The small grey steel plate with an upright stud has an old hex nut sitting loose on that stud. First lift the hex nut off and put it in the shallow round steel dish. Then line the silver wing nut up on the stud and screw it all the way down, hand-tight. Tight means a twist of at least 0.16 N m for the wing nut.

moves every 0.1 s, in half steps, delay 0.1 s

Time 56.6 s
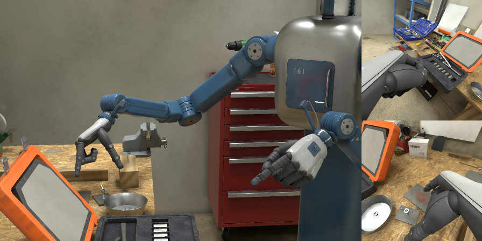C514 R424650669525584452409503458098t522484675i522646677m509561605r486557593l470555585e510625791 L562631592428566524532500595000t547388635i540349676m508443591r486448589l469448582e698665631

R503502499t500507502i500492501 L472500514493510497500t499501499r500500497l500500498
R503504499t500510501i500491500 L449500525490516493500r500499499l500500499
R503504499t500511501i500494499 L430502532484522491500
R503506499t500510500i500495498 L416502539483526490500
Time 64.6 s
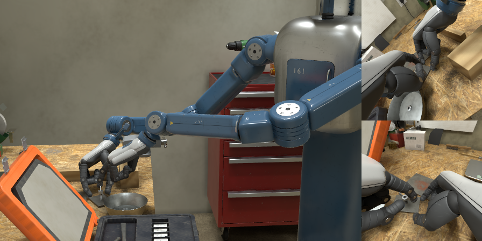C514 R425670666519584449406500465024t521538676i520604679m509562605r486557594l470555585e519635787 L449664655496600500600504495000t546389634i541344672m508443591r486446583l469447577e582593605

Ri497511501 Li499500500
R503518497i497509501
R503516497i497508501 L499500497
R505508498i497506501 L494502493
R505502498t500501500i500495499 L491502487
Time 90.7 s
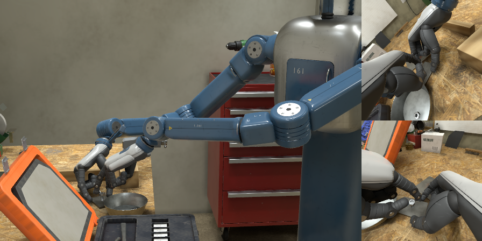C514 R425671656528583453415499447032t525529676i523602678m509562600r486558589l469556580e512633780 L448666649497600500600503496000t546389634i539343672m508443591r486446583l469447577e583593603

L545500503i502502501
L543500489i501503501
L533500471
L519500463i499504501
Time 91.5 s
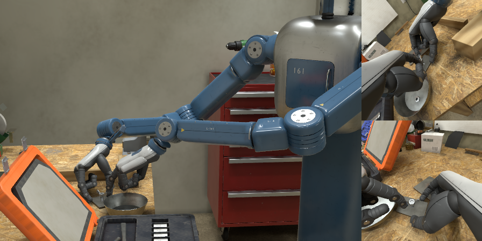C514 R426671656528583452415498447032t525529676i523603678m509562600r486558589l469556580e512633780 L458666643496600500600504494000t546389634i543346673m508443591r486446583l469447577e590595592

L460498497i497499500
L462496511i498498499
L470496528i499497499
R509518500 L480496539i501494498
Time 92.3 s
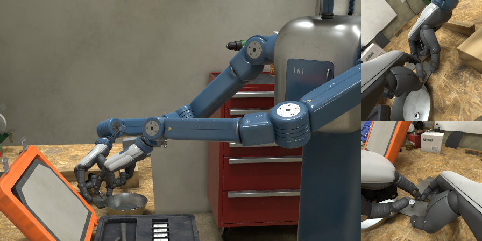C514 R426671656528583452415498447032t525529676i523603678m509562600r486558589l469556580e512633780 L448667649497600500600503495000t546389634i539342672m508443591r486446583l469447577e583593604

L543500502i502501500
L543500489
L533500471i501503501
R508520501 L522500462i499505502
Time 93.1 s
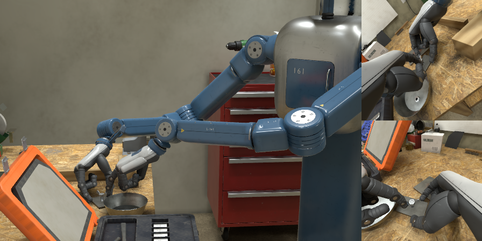C514 R426671656528583452415498447031t525530676i523603678m509562600r486558589l469556580e512633780 L457667642496600500600504494000t546389634i543346673m508443591r486446583l469447577e589595593

L460498497i498500500e466484542
L462498511i498499500
L471498526
R509520500 L483498538i500495499
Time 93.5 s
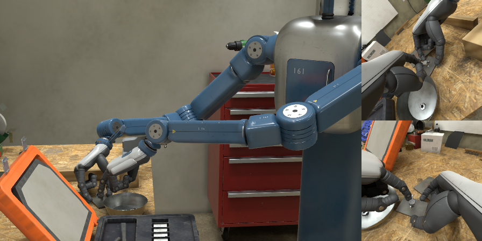C514 R426671656528583452415498447031t525529676i523603678m509562600r486558589l469556580e512633780 L449667642497600501600503495000t546389634i539350674m508443591r486446583l469447577e583592601

L498496543i502494498
L514496546i503494498
L530498536i504496498
L540500523
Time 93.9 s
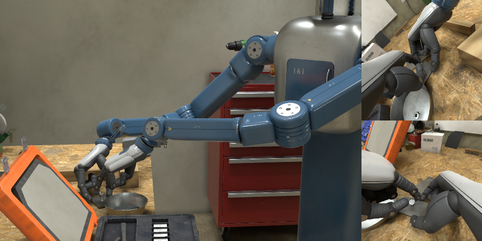C514 R426671656528583452415498447031t525529676i523602678m509562600r486558589l469556580e512633780 L448667649497600500600503496000t546389634i538343672m508443591r486446583l469447577e582593604

L545502503i502502501
L543500489e522504466
L533500471i500505502e519498469
L519500463e515498476
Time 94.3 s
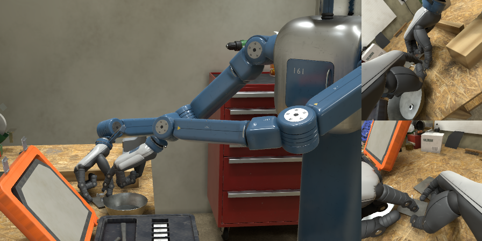C514 R426671656528583452415498447031t525530676i523603678m509562600r486558589l469556580e512633780 L456667651496600500600504495000t546389634i543340671m508443591r486446583l469447577e587595597

R508520501 L504500458i498505502e505496489
L490500458
L475498469
L465498480i497501500
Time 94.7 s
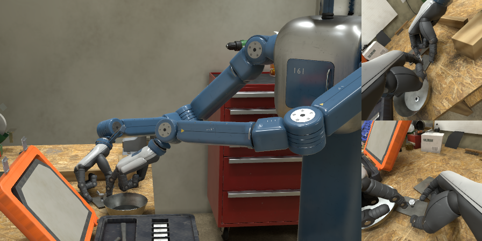C514 R426671656528583452415498447031t526530676i523603678m509562600r486558589l469556580e512633780 L457667642497600500600503494000t546389634i543346673m508443591r486446583l469447577e589594593

L460496497i497499500
L462498511i498497499
L472496529i499495498
R509520500 L483496538
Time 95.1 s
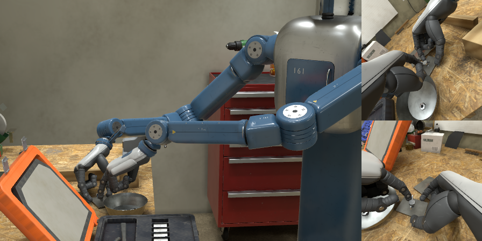C514 R426671656528583452415498447031t526530676i523603678m509562600r486558589l469556580e512633780 L449668642498600501600502495000t546389634i539348674m508443591r486446583l469447577e584593602

L498496543i502495498
L512498545i503495498e495502511
L530500536i504497499
L540500523
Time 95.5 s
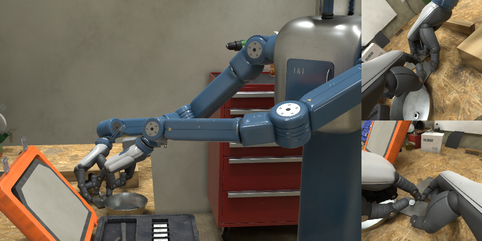C514 R426671656528583452415498447031t526530676i523602678m509562600r486558589l469556580e512633780 L449667650497600500600503495000t546389634i539341671m508443591r486446583l469447577e583593603

L545500503
L543500489i501503502
L533502471i500504502
L520502461i499505502
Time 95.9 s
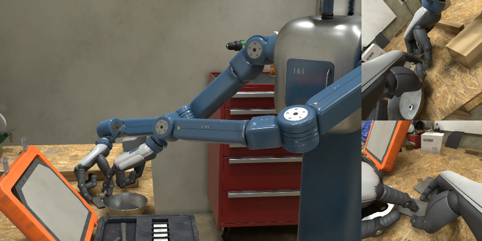C514 R426671656528583452415498447031t525530676i523603678m509562600r486558589l469556580e512633780 L457667650496600500600504495000t546389634i543340671m508443591r486446583l469447577e589595595

R508520501 L504500458i498503501
L490498458i498503501e494488499
L475498469i497503501e482484516
L463498479i497503501
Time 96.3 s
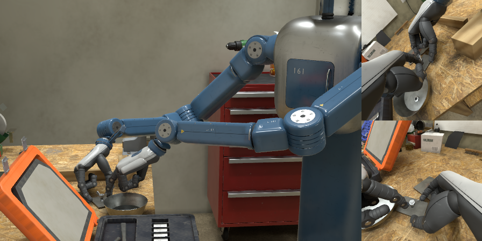C514 R426671656528583452415498447031t526530676i523603678m509562600r486558589l469556580e512633780 L457668642497600500600503494000t546389634i543345673m508443591r486446583l469447577e589594593

L460498497i497500500
L464496508
L477496512i499495498
R509520500 Li500494498
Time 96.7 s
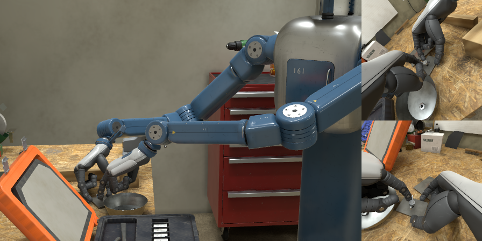C514 R426671656528583452415498447031t526530676i523603678m509562600r486558589l469556580e512633780 L450668641497600501600503494000t546389634i539349674m508443591r486446583l469447577e585592599

Li501494498
Li502495498
L501498503
L493498516i503497499
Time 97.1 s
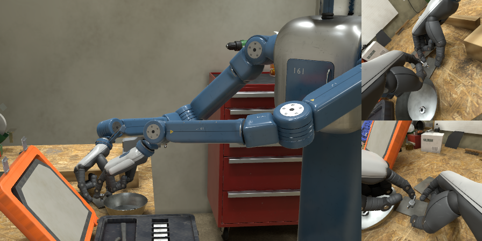C514 R426671656528583452415498447031t525530676i523602678m509562600r486558589l469556580e512633780 L448668641497600500600503495000t546389634i539344672m508443591r486446583l469447577e584592600

L488498532
L496498542
L513498539498500499500i502499499
L530498531
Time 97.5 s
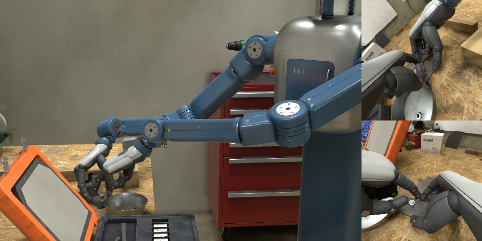C514 R426671656528583452415498447031t526530676i523602678m509562600r486558589l469556580e512633780 L447668647497600500600503495000t546389634i540341672m508443591r486446583l469447577e582593604

L539498520501502498500i502501500e511502481
L541500501i501503501
L539498487
L532500473i500504502
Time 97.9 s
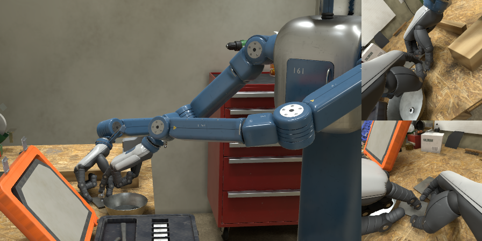C514 R426671656528583452415498447031t526530676i523602678m509562600r486558589l469556580e512633780 L453667651497600500600503495000t546389634i542340670m508443591r486446583l469447577e585593599

L521500463500500496500i499504502
R508520501 L504500458i498505502
L488498459i497505502
L474496466501500498500
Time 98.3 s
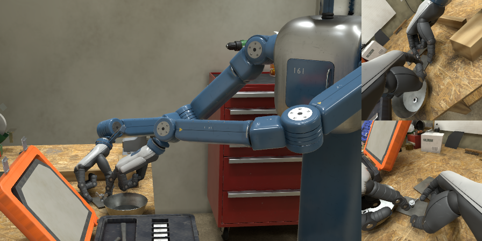C514 R426671656528583452415498447031t526530676i523603678m509562600r486558589l469556580e512633780 L457668643499600500600501494000t546389634i543345672m508443591r486446583l469447577e588593594

L466496478
L460496497i498498500
L463496514498498499500i498497499
L471496526498498499500
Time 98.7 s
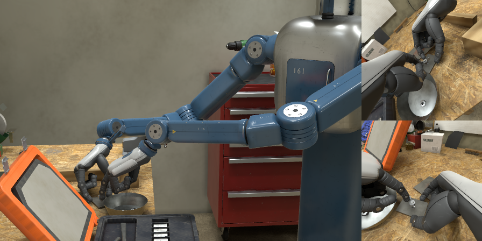C514 R426671656528583452415498447031t526530676i523602678m509562600r486558589l469556580e512633780 L450668640500600501600500494000t546389634i540349675m508443591r486446583l469447577e583591602

R509520500 L481496537i500496498e474490543
L499498541i502494498
L514496542
L529498533500500500500i503496499
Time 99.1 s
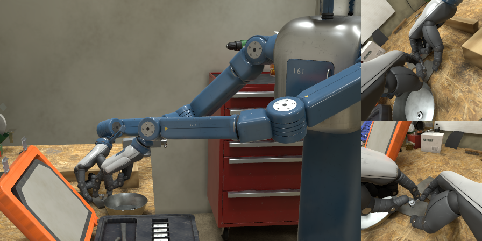C514 R426671656528583452415498447031t526530676i523602678m509562600r486558589l469556580e512633780 L447667647501600500600499495000t546389634i538343672m508443591r486446583l469447577e580590606

L538498522i503500500
L543500502501502498500i503501500
L541500488
L532500473i501503501
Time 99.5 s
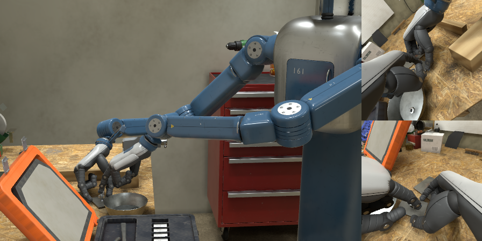C514 R426671656528583452415498447031t526530676i523602678m509562600r486558589l469556580e512633780 L454667650501600500600499495000t546389634i542339670m508443591r486446583l469447577e585593599

L521500463500500496500i499505502e512494479
R508520501 L504498458i498506502e499488493
L489496457i497506502
L476498467
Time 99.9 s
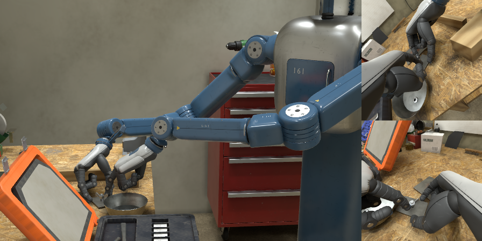C514 R426671656528583452415498447031t526530676i523603678m509562600r486558589l469556580e512633780 L457667643502600500600498495000t546389634i543344672m508443591r486446583l469447577e587591595

L466498478i497501501
L460496497501498498500i497499500
L461496513i498497499
L470496528497500501500
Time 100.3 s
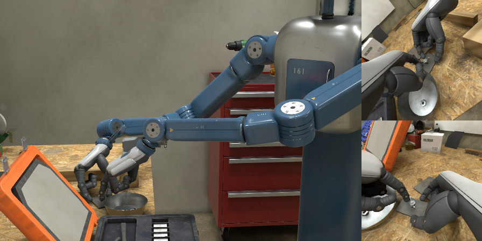C514 R426671656528583452415498447031t526530676i523602678m509562600r486558589l469556580e512633780 L451667640504600501600496495000t546389634i540350674m508443591r486446583l469447577e583590600

L483498536i501494498
R509520500 L499498541i502495498
L514498542i503495498e497500507
L528498535
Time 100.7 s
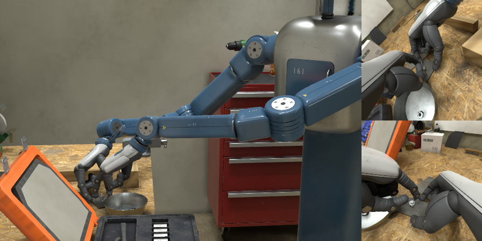C514 R426671656528583452415498447031t526530676i523602678m509562600r486558589l469556580e512633780 L447667647504600500600496495000t546389634i539343672m508443591r486446583l469447577e579589608

L539498520
L545500503i502502501
L541502488i502504502
L532502473i501505502
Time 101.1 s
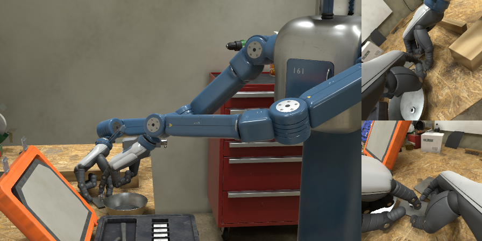C514 R426671656528583452415498447031t526530676i523602678m509562600r486558589l469556580e512633780 L453667651502600499600497495000t546389634i541339670m508443591r486446583l469447577e582591602

L521500463i499506502
R508520501 L506500459i498505502
L490500460i497504502
L476498467
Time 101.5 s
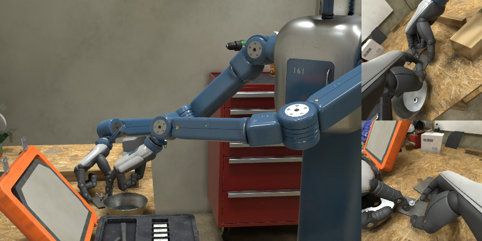C514 R426671656528583452415498447031t526530676i523603678m509562600r486558589l469556580e512633780 L457667643503600500600497494000t546389634i543345673m508443591r486446583l469447577e586592596

L465496480i497500500
L460496497500498500500e467486549
L461498513i499497499e464486554
L471498526i499495498
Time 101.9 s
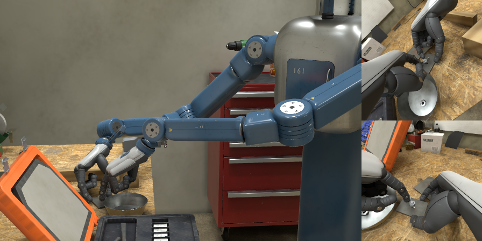C514 R426671656528583452415498447031t526530676i523602678m509562600r486558589l469556580e512633780 L451667640504600500600496494000t546389634i540349674m508443591r486446583l469447577e583590601

L483498536i500494498
R509520500 L499496541i501494498
L514496542i502495498
L529498533i503498499
